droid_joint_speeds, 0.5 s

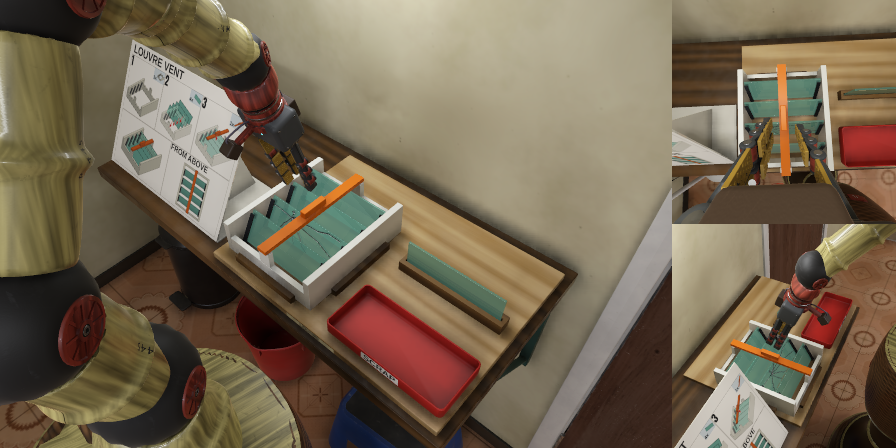R joints -43 -17 43 106 -17 34 45, 415 296 213, 31 6 -95, 19 -98 0, 36. Torso joints 255. Camera 47 -355 851, 39 58 -72, 81 -59 -3

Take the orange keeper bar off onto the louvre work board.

[0.04, 0.17, 0.14, -0.08, -0.11, -0.22, 0.09, 0.73, 0.000]
